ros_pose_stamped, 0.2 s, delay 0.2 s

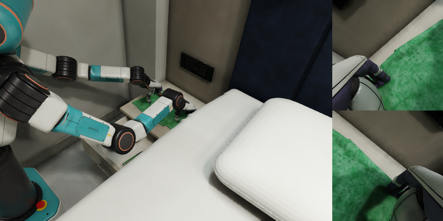R 779 -236 134, 1 1 -100, 100 -6 1, 60, tips 15 10 122, 21 85 123, 4 85 123, -12 86 119, -28 87 105. L 776 -37 134, 1 0 -100, -100 0 -1, 60, tips 15 -10 122, 21 -85 123, 4 -85 123, -12 -86 119, -28 -87 105. Camera 28 -778 1035, 55 48 -69, 69 -73 4
right_pose: {position: {x: 0.7789, y: -0.2361, z: 0.1339}, orientation: {x: 0.727, y: 0.687, z: 0.006, w: 0.001}}
right_gripper: {position: 0.0600}
right_thumb: {thumb_x: 0.0153, thumb_y: 0.0102, thumb_z: 0.1218}
right_index: {index_x: 0.0214, index_y: 0.0851, index_z: 0.1232}
right_middle: {middle_x: 0.0039, middle_y: 0.0853, middle_z: 0.1231}
right_ring: {ring_x: -0.0124, ring_y: 0.0856, ring_z: 0.1193}
right_little: {little_x: -0.0275, little_y: 0.0867, little_z: 0.1050}
left_pose: {position: {x: 0.7763, y: -0.0366, z: 0.1343}, orientation: {x: -0.706, y: 0.708, z: -0.003, w: 0.002}}
left_gripper: {position: 0.0603}
left_thumb: {thumb_x: 0.0149, thumb_y: -0.0096, thumb_z: 0.1222}
left_index: {index_x: 0.0208, index_y: -0.0847, index_z: 0.1230}
left_middle: {middle_x: 0.0042, middle_y: -0.0851, middle_z: 0.1228}
left_ring: {ring_x: -0.0124, ring_y: -0.0856, ring_z: 0.1194}
left_little: {little_x: -0.0279, little_y: -0.0868, little_z: 0.1050}

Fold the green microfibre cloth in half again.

right_pose: {position: {x: 0.7787, y: -0.2363, z: 0.1323}, orientation: {x: 0.727, y: 0.686, z: 0.006, w: 0.001}}
right_gripper: {position: 0.0514}
right_thumb: {thumb_x: 0.0153, thumb_y: 0.0142, thumb_z: 0.1218}
right_index: {index_x: 0.0214, index_y: 0.0821, index_z: 0.1232}
right_middle: {middle_x: 0.0039, middle_y: 0.0788, middle_z: 0.1231}
right_ring: {ring_x: -0.0123, ring_y: 0.0788, ring_z: 0.1193}
right_little: {little_x: -0.0275, little_y: 0.0844, little_z: 0.1053}
left_pose: {position: {x: 0.7764, y: -0.0366, z: 0.1333}, orientation: {x: -0.706, y: 0.708, z: -0.003, w: 0.002}}
left_gripper: {position: 0.0487}
left_thumb: {thumb_x: 0.0149, thumb_y: -0.0156, thumb_z: 0.1222}
left_index: {index_x: 0.0208, index_y: -0.0797, index_z: 0.1230}
left_middle: {middle_x: 0.0042, middle_y: -0.0784, middle_z: 0.1228}
left_ring: {ring_x: -0.0124, ring_y: -0.0788, ring_z: 0.1194}
left_little: {little_x: -0.0277, little_y: -0.0857, little_z: 0.1054}
